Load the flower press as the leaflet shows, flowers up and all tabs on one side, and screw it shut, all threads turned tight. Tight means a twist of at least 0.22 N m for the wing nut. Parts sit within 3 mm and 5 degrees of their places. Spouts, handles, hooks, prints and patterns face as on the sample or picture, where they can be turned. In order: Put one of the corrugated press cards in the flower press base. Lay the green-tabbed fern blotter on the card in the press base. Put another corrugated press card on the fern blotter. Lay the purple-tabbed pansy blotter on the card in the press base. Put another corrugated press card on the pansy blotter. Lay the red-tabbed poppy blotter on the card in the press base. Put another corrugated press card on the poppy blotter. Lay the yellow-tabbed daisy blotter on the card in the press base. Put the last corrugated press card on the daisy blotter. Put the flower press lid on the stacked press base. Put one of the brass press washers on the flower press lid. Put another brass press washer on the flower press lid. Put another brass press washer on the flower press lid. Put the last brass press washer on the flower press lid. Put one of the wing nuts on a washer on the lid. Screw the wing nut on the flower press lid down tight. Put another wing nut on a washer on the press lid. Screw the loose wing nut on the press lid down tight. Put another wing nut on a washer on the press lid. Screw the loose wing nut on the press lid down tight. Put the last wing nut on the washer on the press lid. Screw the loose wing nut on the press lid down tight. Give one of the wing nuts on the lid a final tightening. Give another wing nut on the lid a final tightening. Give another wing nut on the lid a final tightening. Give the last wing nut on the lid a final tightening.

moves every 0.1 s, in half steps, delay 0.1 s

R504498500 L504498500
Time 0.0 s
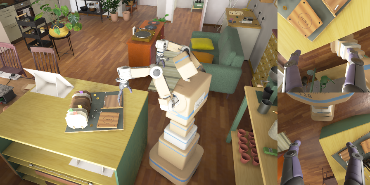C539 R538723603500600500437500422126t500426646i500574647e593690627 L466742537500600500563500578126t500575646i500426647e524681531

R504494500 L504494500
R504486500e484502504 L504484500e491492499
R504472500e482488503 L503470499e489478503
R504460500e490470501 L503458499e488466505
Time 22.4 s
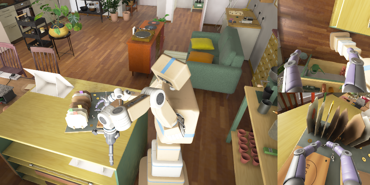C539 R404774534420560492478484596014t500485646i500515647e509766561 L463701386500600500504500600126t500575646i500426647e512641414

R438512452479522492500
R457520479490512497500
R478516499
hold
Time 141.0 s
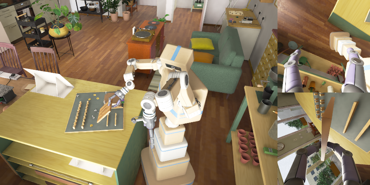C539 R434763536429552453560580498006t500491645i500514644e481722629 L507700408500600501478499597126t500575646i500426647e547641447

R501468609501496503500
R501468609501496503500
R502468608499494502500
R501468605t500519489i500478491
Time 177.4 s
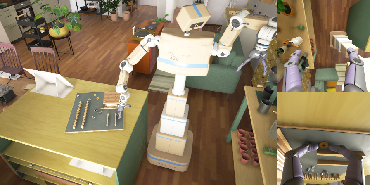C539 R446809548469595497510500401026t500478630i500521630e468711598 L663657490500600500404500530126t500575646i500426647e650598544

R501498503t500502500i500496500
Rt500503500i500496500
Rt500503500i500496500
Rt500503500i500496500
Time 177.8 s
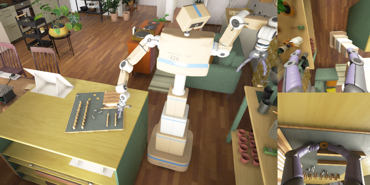C539 R446809548469595497510500401020t500481630i500517630e468711599 L663657490500600500404500530126t500575646i500426647e650598544

Rt500503500i500496500
Rt500499500i500499500
Rt500501499i500497498
Rt500502498i500496497
Rt500504499i500495498
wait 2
R502468501t500503499
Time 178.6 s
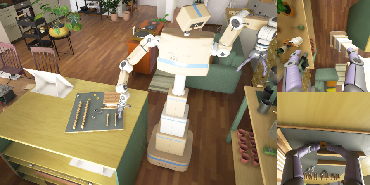C539 R446809548469595497510500401017t500482630i500515630e468711598 L663657490500600500404500530126t500575646i500426647e650598544

R502438501
R502410501
R501396503
R499404502
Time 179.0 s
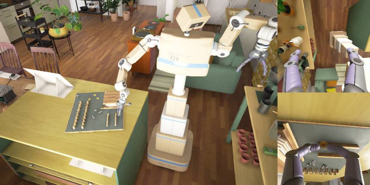C539 R446799548469595496510500401017t500482630i500515630e464708601 L663657490500600500404500529126t500575646i500426647e650598544

R499428502
R501460503
hold
hold
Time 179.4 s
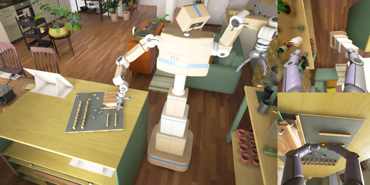C539 R446784548469595496510499401017t500482630i500515630e460703602 L663657490500600500404500530126t500575646i500426647e650598544

Rt500502499i500497499
hold
B493500504
B482499511
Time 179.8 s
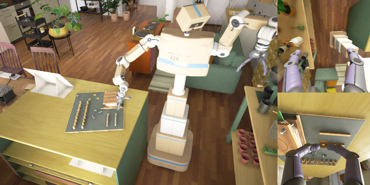C539 R446784548469595497510500401017t500482630i500515631e460703602 L663657490500600500404500530126t500575646i500426647e650598544

R503494506500500500500 B469498518
B457496525
B447496530
B438495535
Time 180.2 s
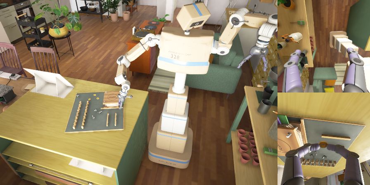C539 R451784552469595496515500401017t500482630i500515631e463703608 L671657504500600500403500525126t500575646i500426647e655597559

B435495537
B433494539
B435494538
B440494535
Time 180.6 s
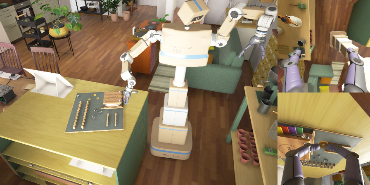C539 R463784565470595492525500403017t500482630i500515631e469703620 L686657540500600500401500515126t500575646i500426647e665598591

B446495532
B456497526
B467498519
B480499511
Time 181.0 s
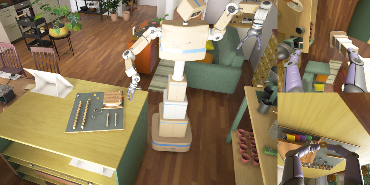C539 R471784576471595489534500406017t500482630i500515631e472703630 L696657572500600500400500506126t500575646i500426647e671598620

B491498505
B494495504
B489489509
B481483514
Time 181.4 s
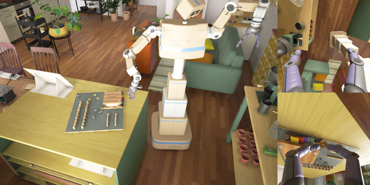C539 R473784578471595489536500407017t500482630i500515631e472703633 L698658579500600500400500503126t500575646i500426647e671598628

B474477519
B467471523
B463467527
B460464530
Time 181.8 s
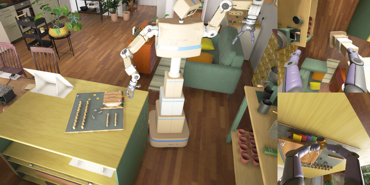C539 R469784582471595487541500409017t500482630i500515631e465703638 L694657595499600500400499498126t500575646i500426647e663597643

B457461533
B456460532
B456460532
B458463530
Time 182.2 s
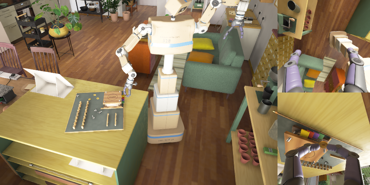C539 R462784589473595485549500413017t500482630i500515631e454703644 L684658621500600500401500489126t500575646i500426647e651598666

R501498503 B461465529
B465468526
B470473522
B477480516
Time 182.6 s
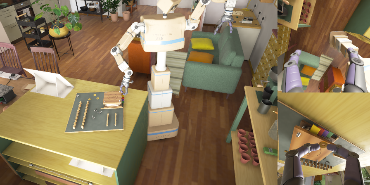C539 R454784595474595483556500417017t500482630i500515631e442703648 L673657646500600500402500481126t500575646i500426647e637598687

B484486511
B491492507
B496496504
B496493505
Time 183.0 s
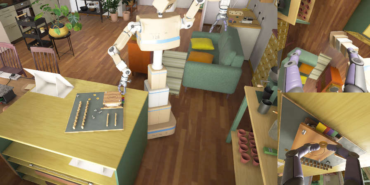C539 R451784597475595482559500419017t500482630i500515631e437703650 L668657656500600500403500478126t500575646i500426647e630598696

B491485510
B486476516
B482468521
B479462525
